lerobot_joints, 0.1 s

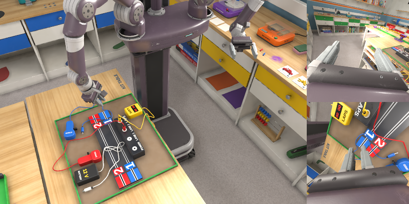R joints 65 29 58 81 1 31 69, 169 -412 153, -14 31 -94, 68 -66 -32, 20. L joints 78 79 -1 130 -102 -79 152, 306 306 271, 88 -46 -7, -47 -88 -2, 94. Torso joints 849. Base. Camera 1043 -536 1034, -62 29 -73, 44 90 -2
{"right_j1.pos": 64.8, "right_j2.pos": 29.5, "right_j3.pos": 58.4, "right_j4.pos": 81.0, "right_j5.pos": 1.3, "right_j6.pos": 31.0, "right_j7.pos": 69.4, "right_grip.pos": 21, "left_j1.pos": 77.6, "left_j2.pos": 78.8, "left_j3.pos": -1.2, "left_j4.pos": 129.8, "left_j5.pos": -101.9, "left_j6.pos": -79.4, "left_j7.pos": 152.1, "left_grip.pos": 100, "t1.pos": 849.4, "forward.pos": 0.0, "left.pos": 0.0, "turn_left.pos": 0.0}

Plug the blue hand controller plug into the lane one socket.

{"right_j1.pos": 74.7, "right_j2.pos": 37.7, "right_j3.pos": 53.7, "right_j4.pos": 73.7, "right_j5.pos": 9.4, "right_j6.pos": 40.3, "right_j7.pos": 63.2, "right_grip.pos": 21, "left_j1.pos": 77.7, "left_j2.pos": 78.8, "left_j3.pos": -1.2, "left_j4.pos": 129.8, "left_j5.pos": -101.9, "left_j6.pos": -79.4, "left_j7.pos": 152.1, "left_grip.pos": 100, "t1.pos": 849.4, "forward.pos": 0.0, "left.pos": 0.0, "turn_left.pos": 0.0}
